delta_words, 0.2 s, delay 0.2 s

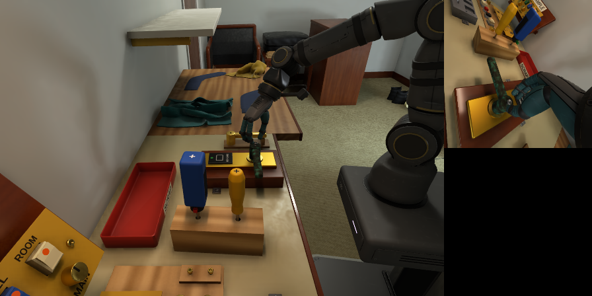R 80 363 621, 0 100 0, -84 0 -54, 21, tips 13 22 104, 20 56 106, 5 57 106. Base. Camera 487, -2 53 84, 100 3 0

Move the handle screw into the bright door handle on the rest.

R down 10 tipaway 0 close 16t500507501i500490500m500490500 B500500500
